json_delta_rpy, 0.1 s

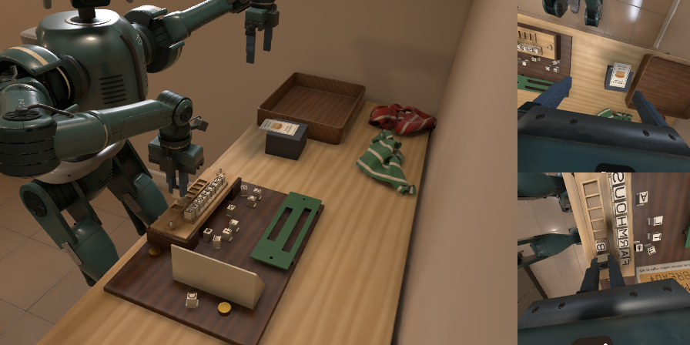R 336 -131 128, -4 6 -100, 100 5 -4, 17. L 356 278 335, 0 0 -100, 0 100 0, 110. Base. Camera 782 -811 715, -29 78 -55, 92 38 6

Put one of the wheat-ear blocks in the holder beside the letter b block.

{"right": {"position": {"x": -0.4, "y": -0.1, "z": -0.2}, "grip": 0.00}}
